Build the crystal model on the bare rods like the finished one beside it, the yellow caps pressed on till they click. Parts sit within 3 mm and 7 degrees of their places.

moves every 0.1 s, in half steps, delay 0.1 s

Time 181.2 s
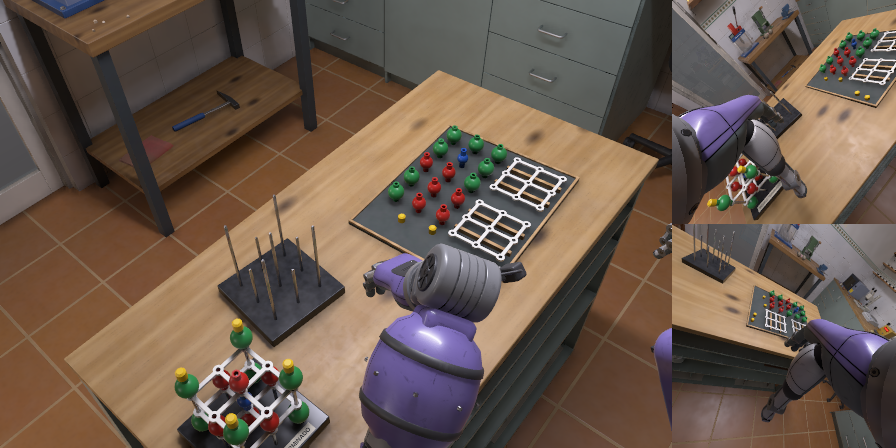C547 R617681386500600500452500588096t515488623i521606624m504606625r487607622e684681379 L515679373500600500548500412096t515512623i521394624m504394625r487393622e503679299

hold
R500496500 L500496500
R501490498e501490498 L501488498e501498507
R501480498e502480496 L501478498e501494512
R501470498e502470495 L501468498e503486512
R501460498e500464496 L501462498e506476511
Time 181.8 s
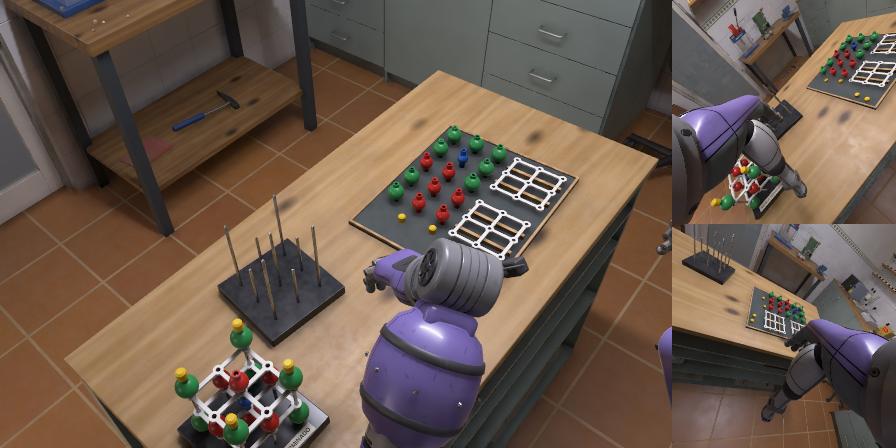C547 R617677386500600500452500588096t515488623i521606624m504606625r487607622e684677379 L515675373500600500548500412096t515512623i521394624m504394625r487393622e504677301

R501452498502500501500e498458495 L503454499e508468510
R500446500e496454494 L500446500e512462512
R500450500e496456494 L500450500502500501500e511462509
R500456500e498460495 L500456500e508464506
R500460500e500462496 L500460500e507466503
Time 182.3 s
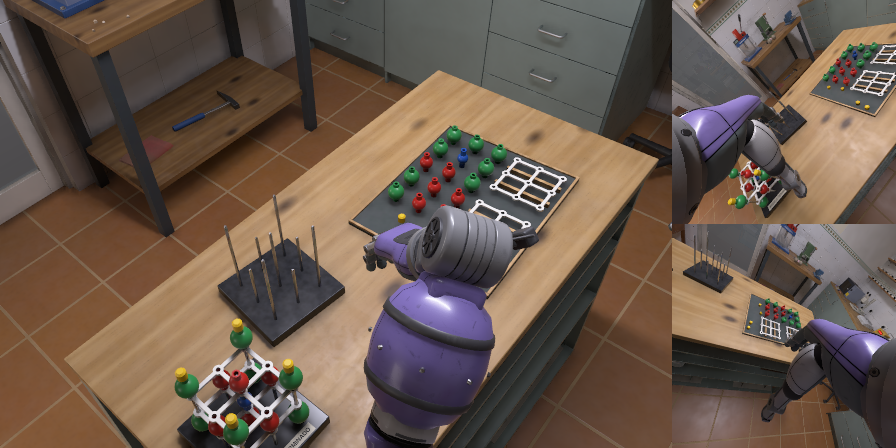C547 R617664385500600501452499588096t515488623i521606624m504606625r487607622e683665377 L515662373500600501548501412096t515512623i521394624m504394625r487393622e507668303

R500460500e500462496 L500460500e507464503
R500464500e500464496 L500464500e507466503
R500464500e499466497 L500464500e507468503
R500464500e499464497 L499464502e506468505
R500460500e500460496 L500460500e507464503
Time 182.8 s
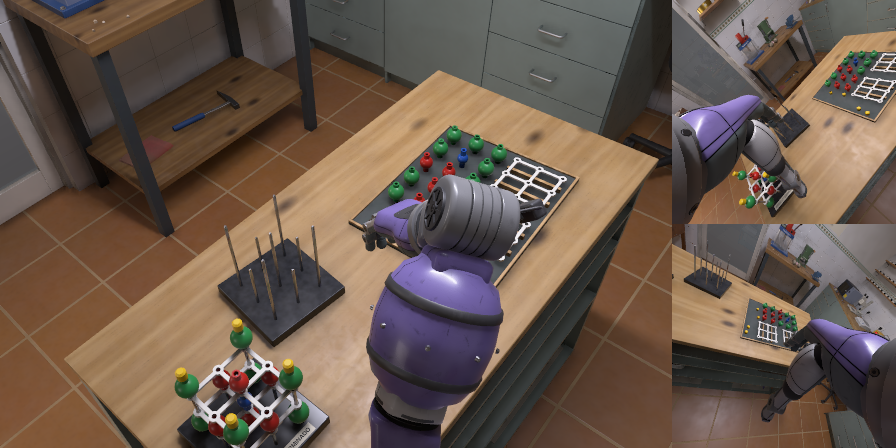C547 R617653385500600501452499588096t515488623i521606624m504606625r487607622e683655376 L515652373500600501548501412096t515512623i521394624m504394625r487393622e509659304

R499460502e500460496 L500458500e507462503
R500456500e500458496 L500456500e509460504
R500454500e498458495 L500456500e509460504
R500462500e500462496 L500462500e507464503
R500462500e499464497 L500462500e507464503
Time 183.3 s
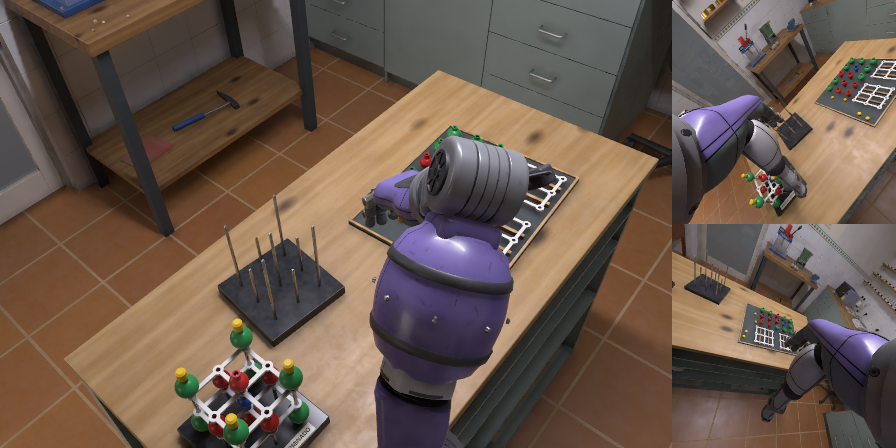C547 R617642386500600501452499588096t515488623i521606624m504606625r487607622e683645375 L515640373500600501548501412096t515512623i521394624m504394625r487393622e511649305

R500458500e499460497 L500456500e509460504
R500458500e500458496 L500456500e508460501
R500458500e500458496 L500458500e508460501
R500456500e500460496 L500458500e508460501
R500458500e499460497 L500458500e510462502
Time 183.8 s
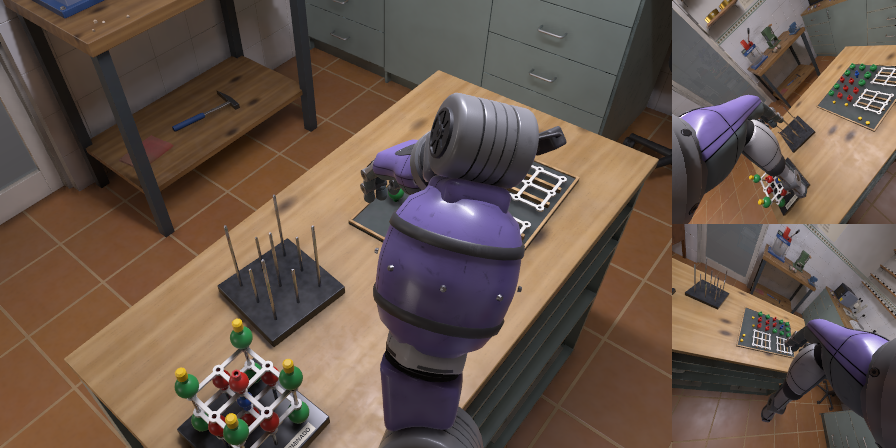C547 R617630386500600501452499588096t515488623i521606624m504606625r487607622e683634374 L515629373500600501547501412096t515512623i521394624m504394625r487393622e513638305

R500460500e499460497 L500460500e508462501
R500456500e500458496 L500458500e510460502
R500460500e500460496 L500460500e510462502
R499468502e502466496 L499468502e508468501
R499480502e506472496 L498482504e506478501
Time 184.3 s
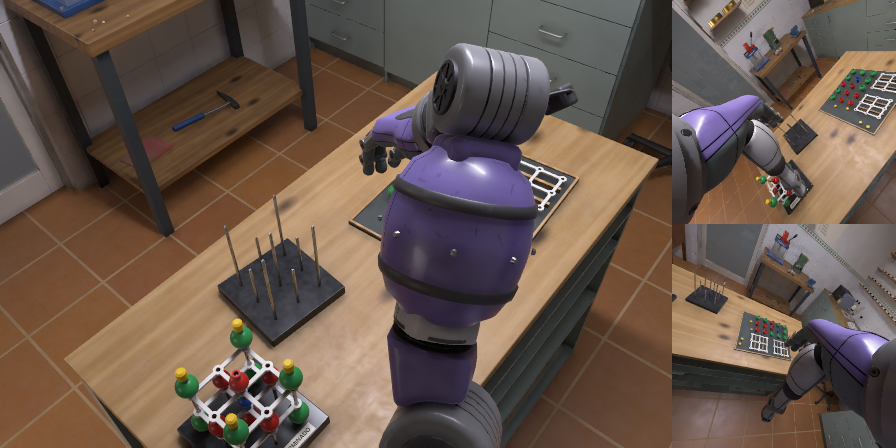C547 R617620386500600501452499588096t515488623i521606624m504606625r487607622e683624373 L515618373500600501548501412096t515512623i521394624m504394625r487393622e515629306

R498490504498500499500 L498492504498500499500e505490504
R498498504 L499502502e504502506
R499502502e497504503 L499502502e502504505
hold
hold
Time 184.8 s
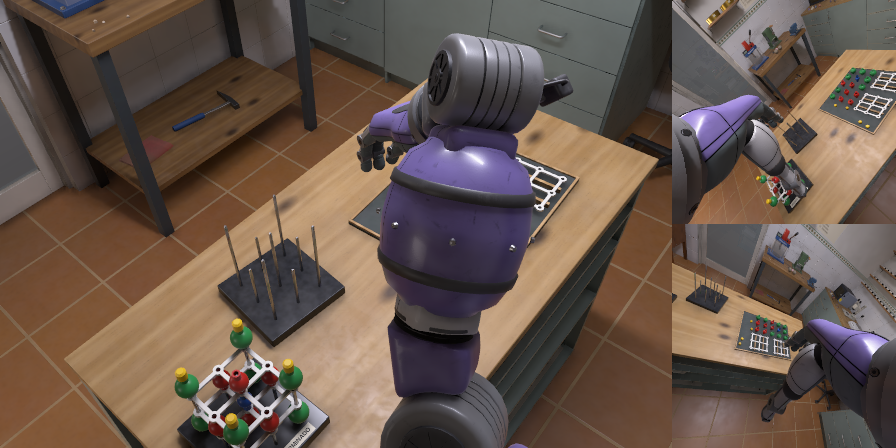C547 R617619386500600500452500588096t515488623i521606624m504606625r487607622e683622373 L515618373500600500547500412096t515512623i521394624m504394625r487393622e516628307

hold
B501500502
B505498509
B512495520
B520492533
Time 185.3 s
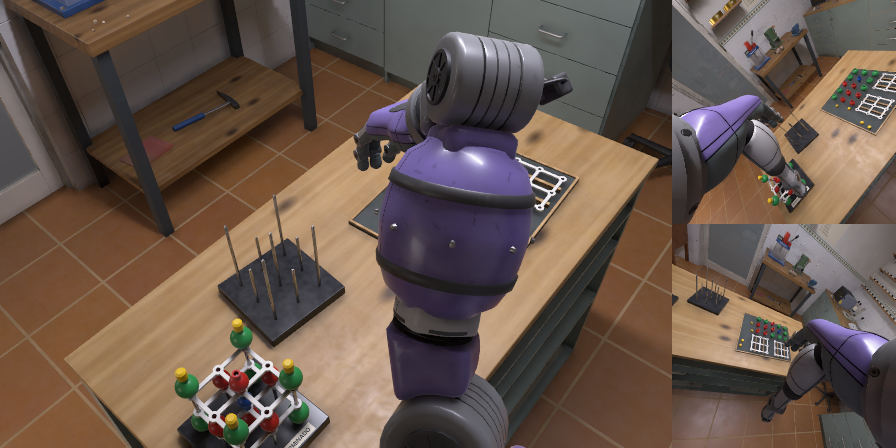C547 R614619387500600500450500587096t515488623i521606624m504606625r487607622e680622377 L512618372500600500550500413096t515512623i521394624m504394625r487393622e515628306

L499502506 B527490545
B533489555
B538487565
B541486570
B544485574
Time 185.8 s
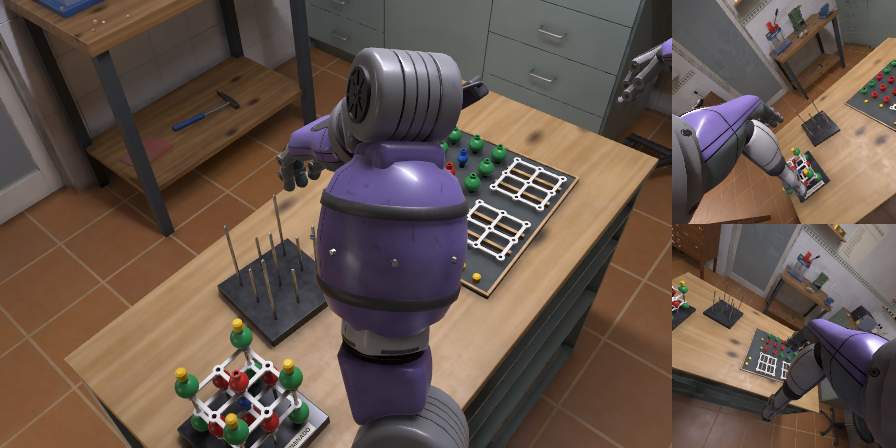C547 R585619402500600500433500574096t515488623i521606624m504606625r487607622e652622405 L489618366500600500567500426096t515512623i521394624m504394625r487393622e506628301

B546485578
B547484579
B547485578
B544485574
B540487568
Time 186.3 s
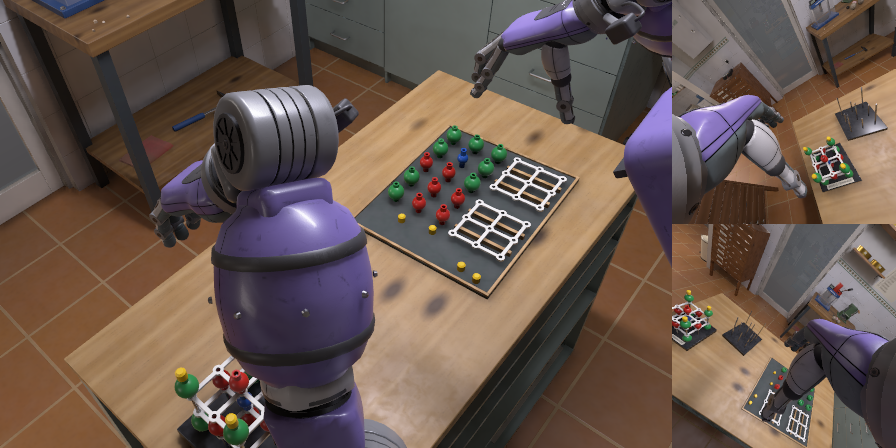C547 R543620412500600500415501552096t515488623i521606624m504606625r487607622e607622433 L461618350500600500585500448096t515512623i521394624m504394625r487393622e495628292

B536488562
B531489552
B525491543
B518493531
B510496518
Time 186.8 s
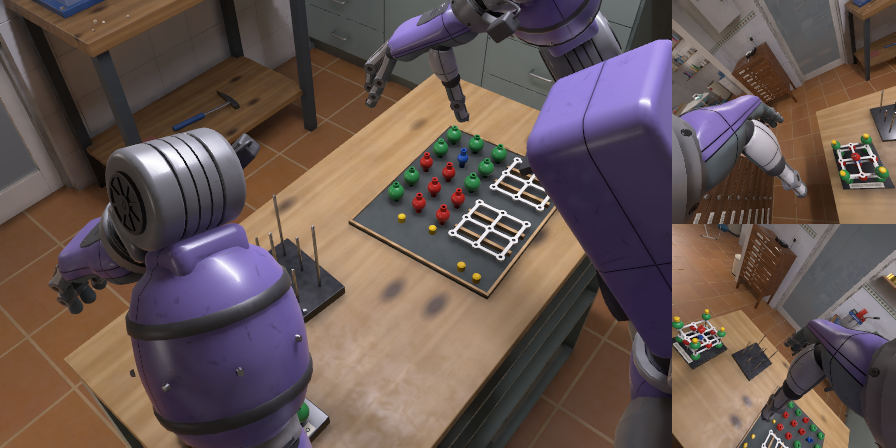C547 R515620411501600500407501536096t515488623i521606624m504606625r487607622e574622443 L445618335500600500593500464096t515512623i521394624m504394625r487393622e490628285

hold
hold
hold
hold
hold
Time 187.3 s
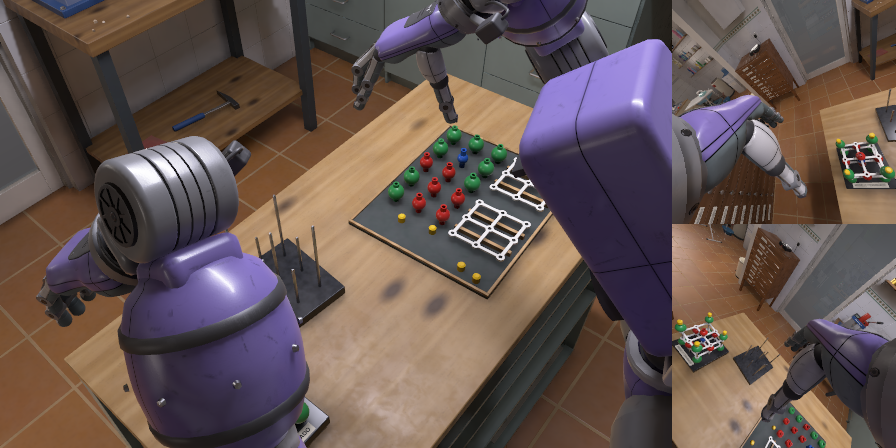C547 R514619410500600500406500535096t515488623i521606624m504606625r487607622e573622444 L446618333500600500594500465096t515512623i521394624m504394625r487393622e490628284

hold
hold
hold
L500500500 E488501
E462502
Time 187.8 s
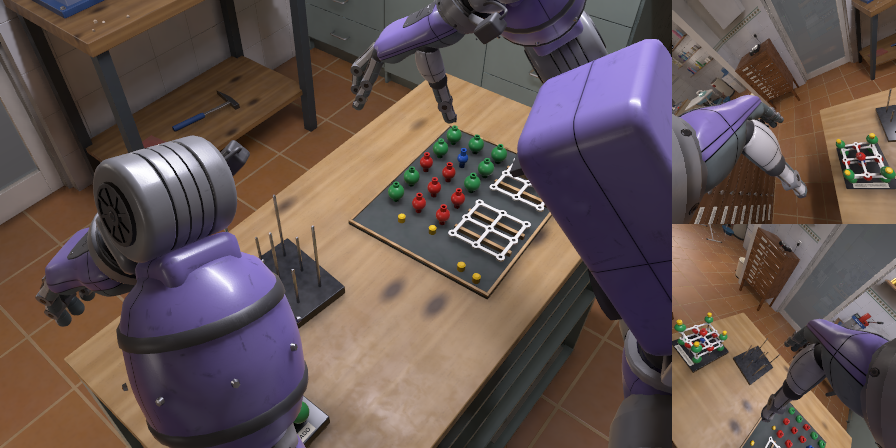C547 R514619410500600500406500535096t515488623i521606624m504606625r487607622e572622444 L445618333500600500594500465096t515512623i521394624m504394625r487393622e490628284

E428504
E399506
E383507
E386506
E409505
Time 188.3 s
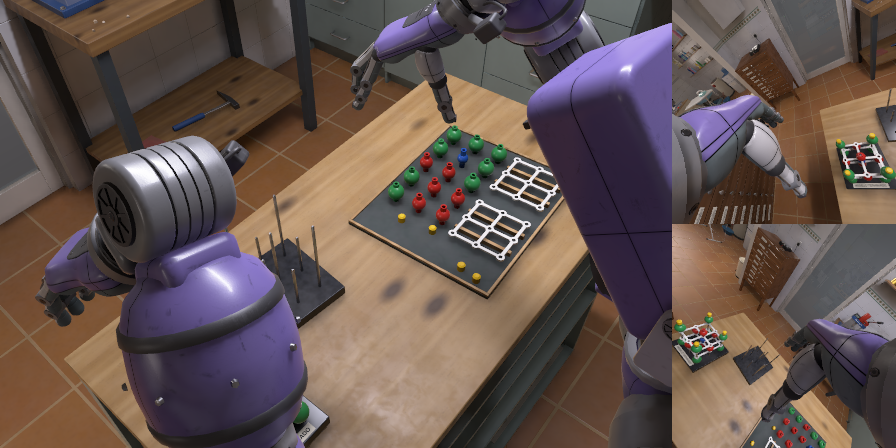C547 R514619410500600500406500535096t515488623i521606624m504606625r487607622e572622444 L445618333500600500594500465096t515512623i521394624m504394625r487393622e490628284

E444503
hold
hold
hold
hold
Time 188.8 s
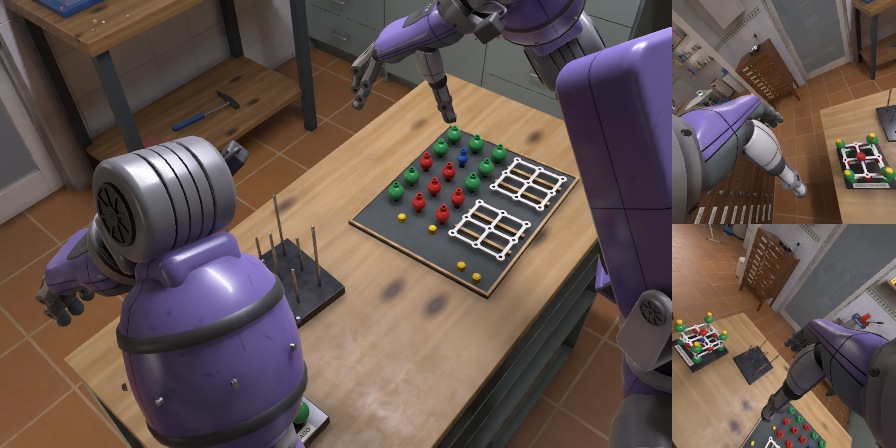C547 R514619410500600500406500535096t515488623i521606624m504606625r487607622e572622444 L445618333500600500594500465096t515512623i521394624m504394625r487393622e490628284

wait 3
Rr500498500
Ri501500500m501500500r500475500
Ri502500500m502500500r501445484
Ri502500500r502442458
Rr502463446
Rr501490465
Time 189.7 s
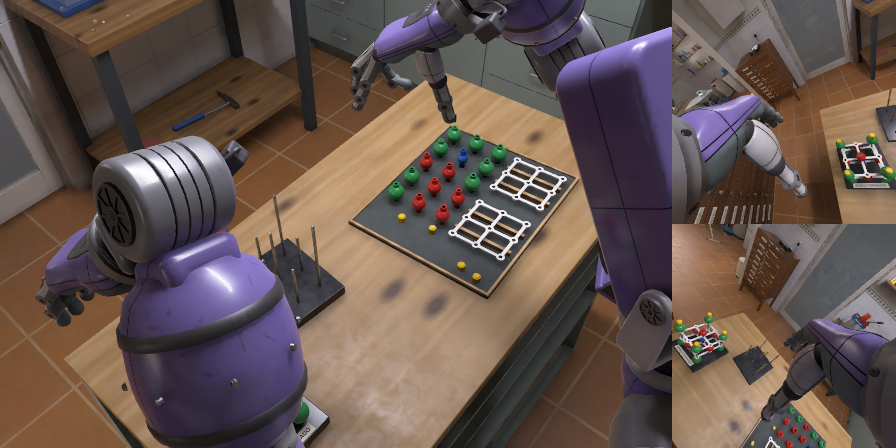C547 R514619410500600500406500535096t515488623i523605624m506606625r489541582e572622444 L445618333500600500594500465096t515512623i521394624m504394625r487393622e490628284

Rr501499485
Rr501500496
hold
R499502497498500499500
R499506493496498500500
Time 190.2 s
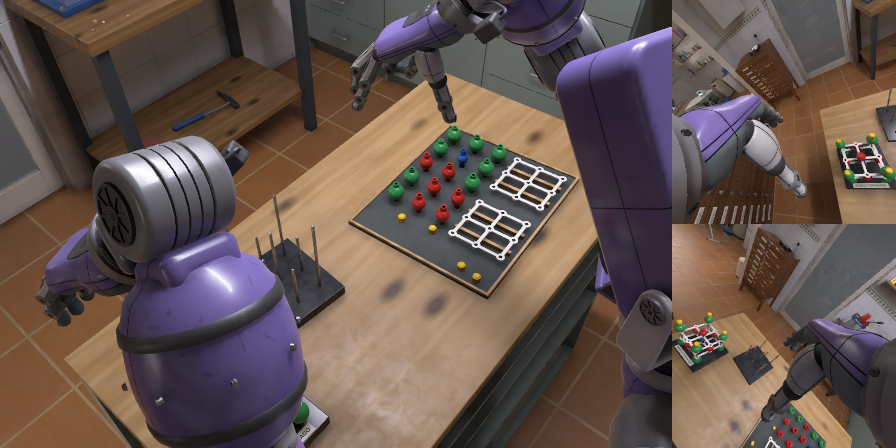C547 R514620410500600499406501535096t515488623i523606624m506606625r490540566e572622444 L445618333500600500594500465096t515512623i521394624m504394625r487393622e490628284

R495510487492496498500e503506504
R494514479486494497500e507502504
R493516472478492496500e509502504
R495520464471490495500e506506505
R497522456468490493500e507512508
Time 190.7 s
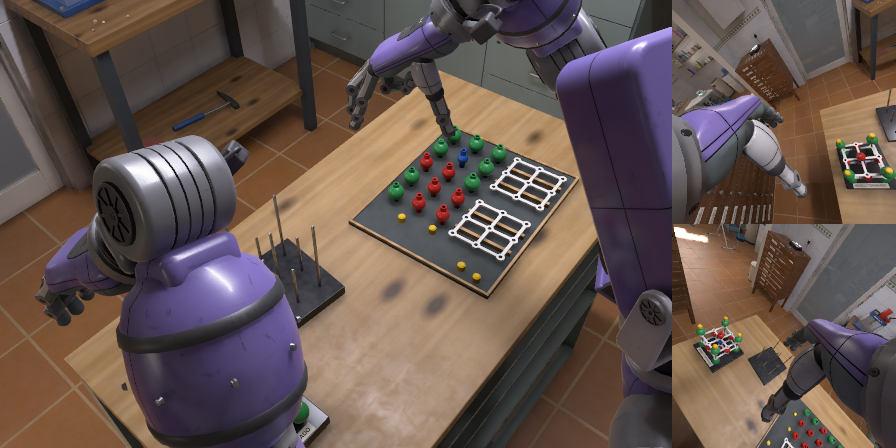C547 R513623403504599484404508528096t515488623i523606624m506606625r490540566e574623445 L445618333500600500594500465096t515512623i521394624m504394625r487393622e490628284

R498522450460490491500e509514509
R501518443452492490500e513516511
R503512439446494487500e515512510
R505502436439496484500e515514510
R506490436432500480500e516520512
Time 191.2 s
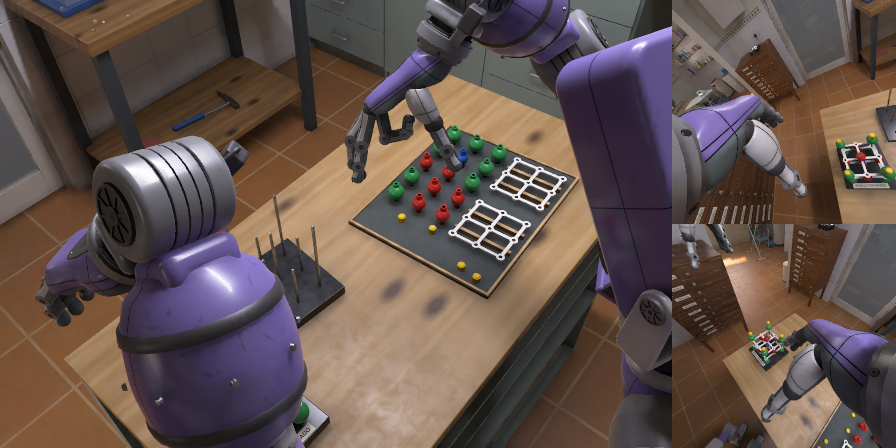C547 R514626386516581443405528513096t515488623i523606624m506606625r490540566e577627447 L445618333500600500594500465096t515512623i521394624m504394625r487393622e490628284

R505478440425506475500e518522513
R502464445417510469500e521520512
R493450459410514465500e523518511
R482436478407520459500e527522513
R468426502401526452500e523522511
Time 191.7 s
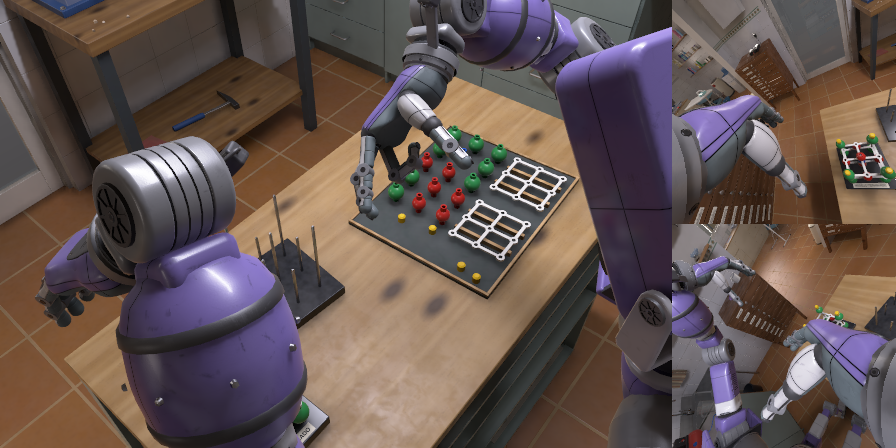C547 R513613372521513403418556490096t515488623i523606624m506606625r490540566e582632450 L445618333500600500594500465096t515512623i521394624m504394625r487393622e490628284

R451426532399530447500e525526512
R432434562397536443500e528526511
R416452595393540437500e532526511
R408480624394542430500e529528510
R403512649394544426500e534524508
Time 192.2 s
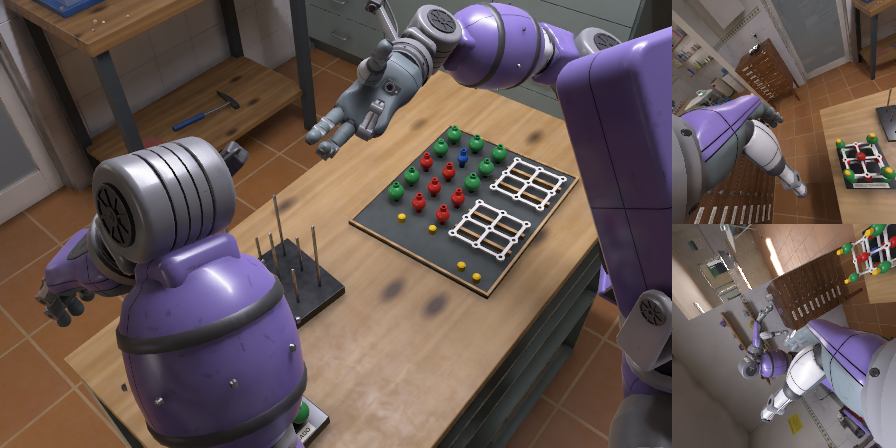C547 R493595392474429434444566451096t515488623i523606624m506606625r490540566e589638453 L445618333500600501594500465096t515512623i521394624m504394625r487393622e490628284

R403556671391548422500e534526508
R419598676394548422500e533526505
R438642672394548420500e532526507
R464680660397550419500
R494704644398550417500
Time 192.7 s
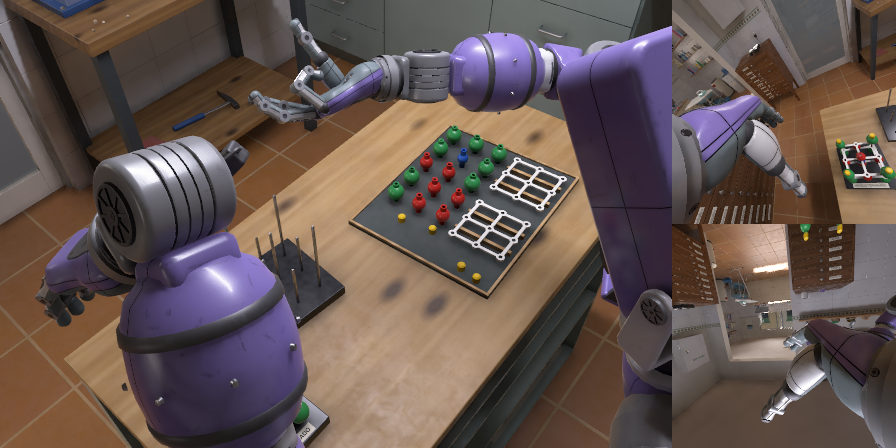C547 R471625441416455529453536419096t515488623i523606624m506606625r490540566e597645454 L445618333500600500594500465096t515512623i521394624m504394625r487393622e490628284

R524702634405554421500
R546654634421560430500
R557588630440558444500
R565544623451554454500
R573524602456548458500
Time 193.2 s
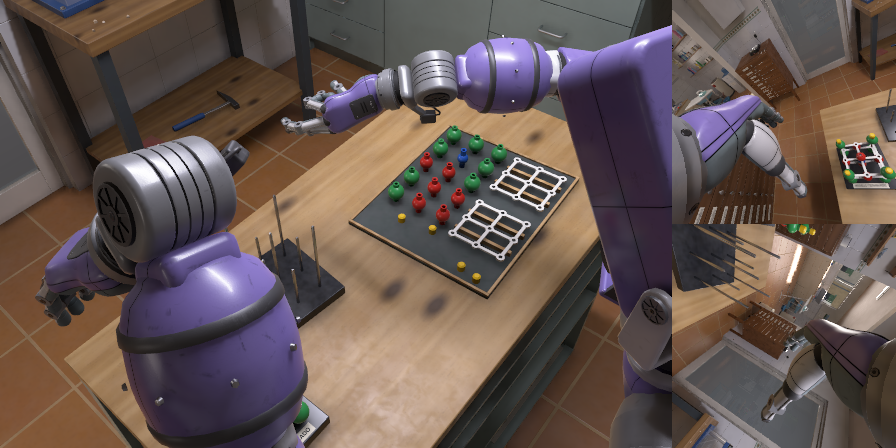C547 R486664480446542573425516435096t515488623i523606624m506606625r490540566e602645454 L445618333500600500594500465096t515512623i521394624m504394625r487393622e490628284

R577518575457540461500
R576512550458532466500
R573508533456528472500
R576506522450528475500
R579508512443530479500
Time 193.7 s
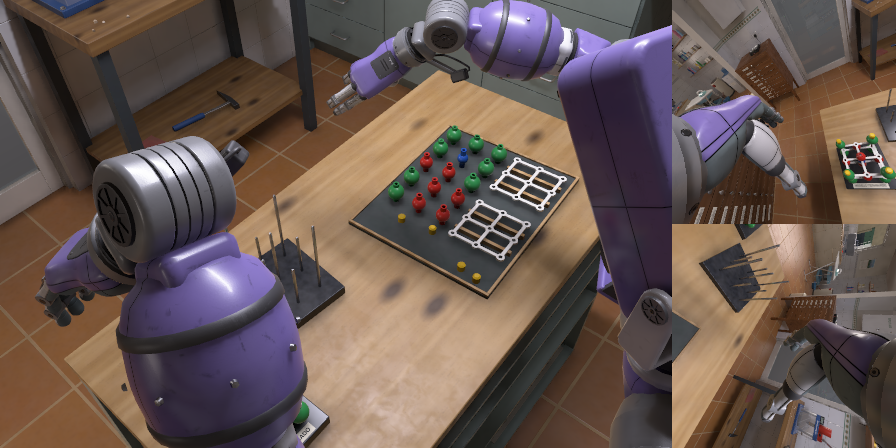C547 R506668489478578559415514450096t515488623i523606624m506606625r490540566e603643454 L445618333500600500594500465096t515512623i521394624m504394625r487393622e490628284

R580508505441534485500
R575506501441536489500
R564504496444532493500
R551500491452526494500
R539500492462520495500
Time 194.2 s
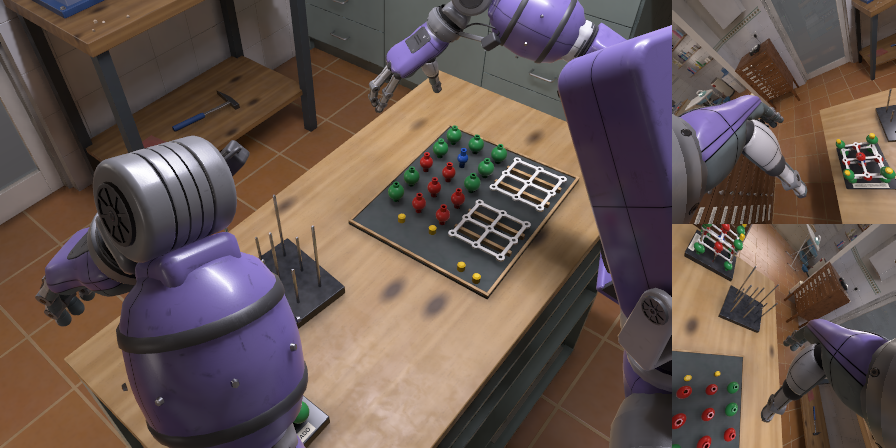C547 R525670487497599516404502472096t515488623i523606624m506606625r490540566e608645454 L445618333500600500594500465096t515512623i521394624m504394625r487393622e490628284

R529498494471514495500
R520498496481510498500
R510498498489506499500
hold
hold
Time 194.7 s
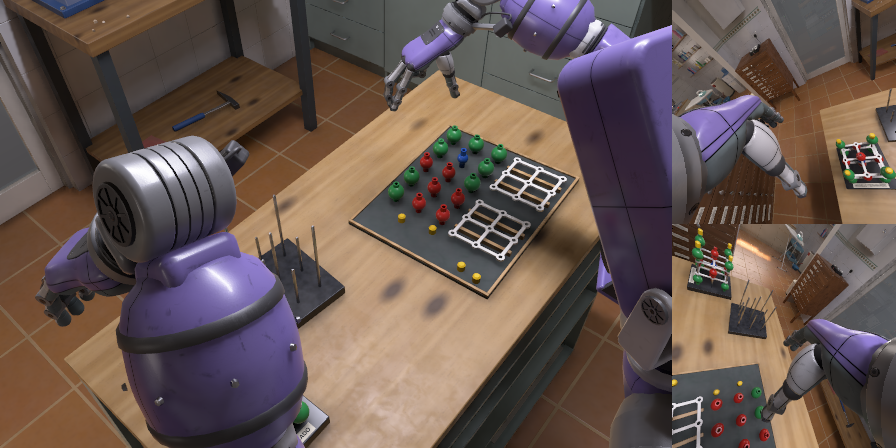C547 R530670486500600499402500480096t515488623i523606624m506606625r490540566e609645454 L445618333500600500594500465096t515512623i521394624m504394625r487393622e490628284

R500514500t500501500i500497501m500499500 L497512505500506500500e498508490
R500530500t500506501i500490501m500493500 L493528510500512500500e495514482
R502552501502498501500t500512501i500486501m500488500 L489552514500522500500e494524466
R502570501t500514501i501488500m500488500e509520500 L483572521500530500500e491540469
R500574500499498502500t500512500i501489500m500488500e516520499 L481576524500534500500
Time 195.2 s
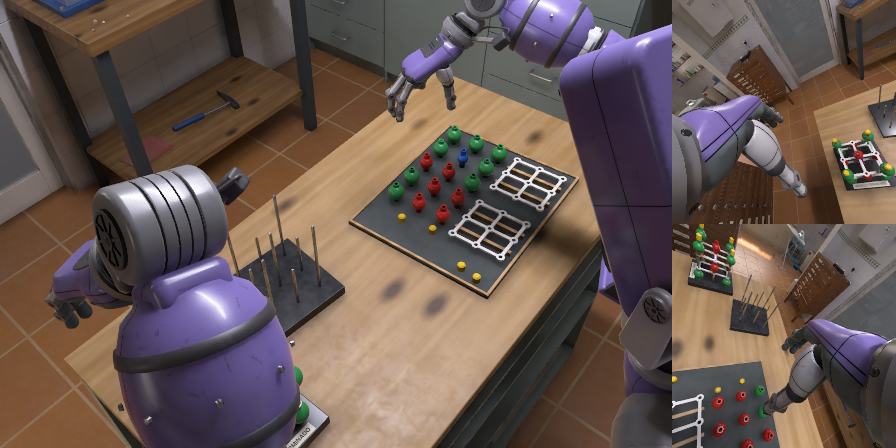C547 R530680486500600500402500479079t515499624i523591626m506595625r490540566e612648453 L443628336500600500588500452096t515512623i521394624m504394625r487393622e489633279

R500578500t500512500i500489500m500488500 L481582526500538500500
R502582501499498502500t500513500i500489500m500488500 L481586526500538500500
R502580501501498503500t500513500i500489500m500488500 L481584526500538500500
R504582502501498503500t500511500i500488500m500488500 L481586526500538500500
R502580501t500509500i500489500m500488500 L480584528501536498500
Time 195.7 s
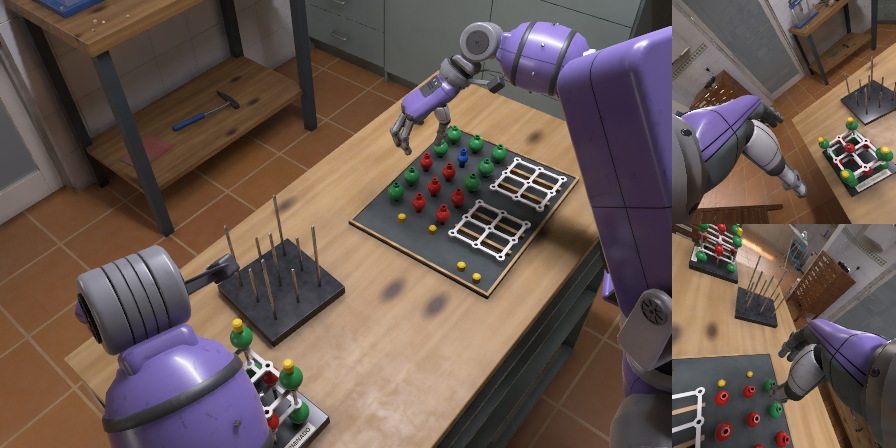C547 R530701486498600500403498477042t515518624i524574626m506576625r490540566e614652453 L438650343500600500566500424096t515512623i521394624m504394625r487393622e486648278

R502580501499500502500t500509500i500494500m500495500 L480586528500536500500
R500574500498500504500t500503500i500497500m500495500 L480586528502538501500
R500556500501498503500t500503500 L481580524502536501500
R503540499t500504499i499496499m500496499r500500499 L482576523500532500500
R502520501t500502500i500500499m501499500 L487558518500526500500
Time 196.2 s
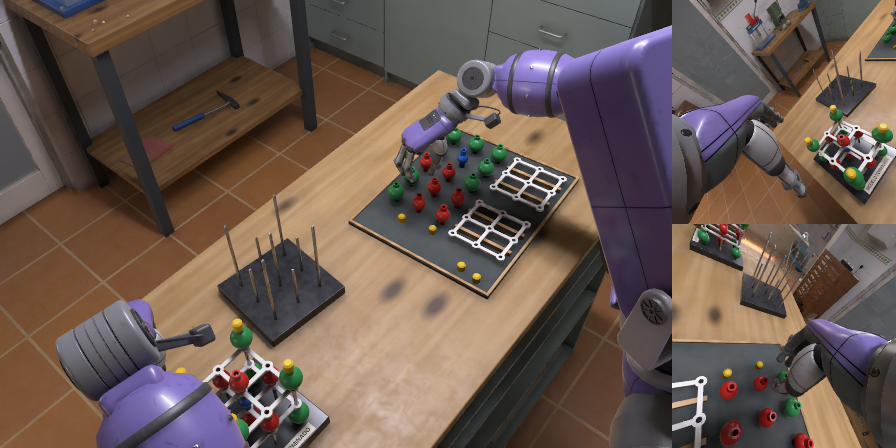C547 R530718486497600500403497476025t515526624i524566625m506567625r490540566e613654453 L433672350500600500538500407096t515512623i521394624m504394625r487393622e486659282

Ri500501500 L492538512500518500500
L496518505
Rr500500501
L500500500
hold
R500502500
R499514497499502502500
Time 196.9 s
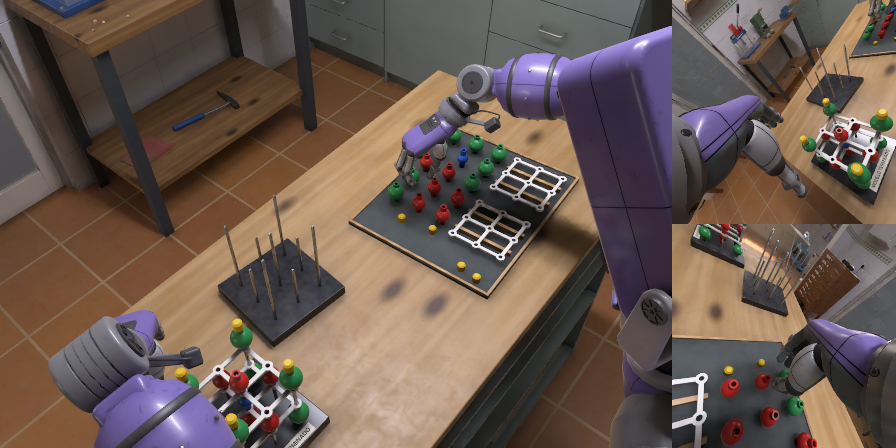C547 R530719486497600500403497476025t515527625i524567625m507567625r490540566e613654453 L432677352500600500530500405096t515512623i521394624m504394625r487393622e486660285

R499528497496502503500
R500542500
R499550502
R498546499
R500532500
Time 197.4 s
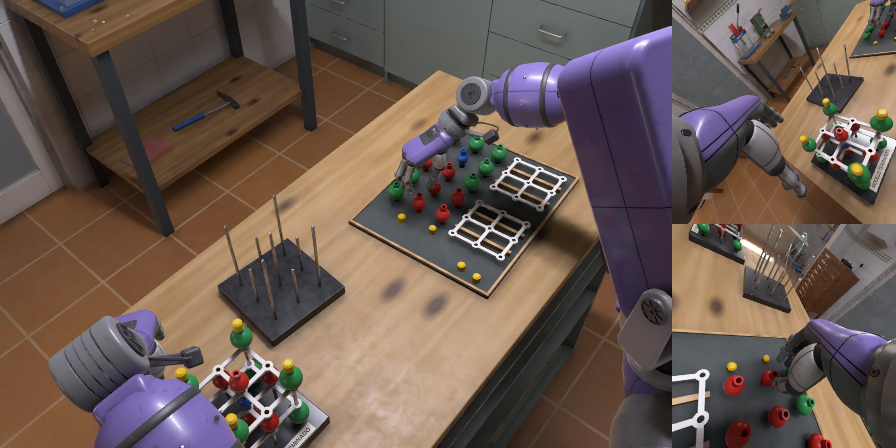C547 R530728486495600498403495477025t515527625i524567625m507567625r490540566e610656454 L432677352500600500530500405096t515512623i521394624m504394625r487393622e486660285

R501518498
R500506500
hold
hold
Rt500503500i500497500m500497500
Rt500505500i500495500m500495500
